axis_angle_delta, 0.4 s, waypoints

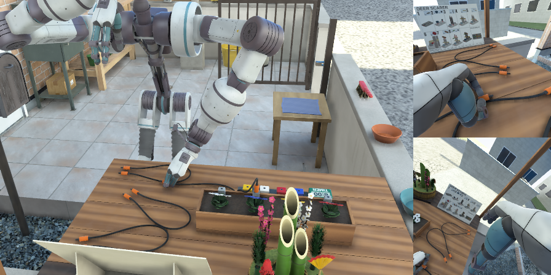R 598 69 566, 1 0 -100, 100 0 1, 119, tips 21 -14 152, 30 130 154, 6 130 155. L 525 194 5, 0 -45 -89, -100 0 0, 1, tips 24 -40 133, 27 -68 137, 9 -56 79. Camera 1709 598 926, -85 -17 -50, -19 98 -2

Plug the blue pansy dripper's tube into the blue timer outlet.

right position: 0.1 0.0 0.0; rotation: 0.44 0.87 -0.23 0.4
left position: 1.1 0.2 -0.4; rotation: -0.03 -0.96 0.27 0.1; gripper: 0.0; thumb: 0.0 -0.5 -0.2; index: 0.1 0.6 -0.3; middle: 0.0 0.0 0.1
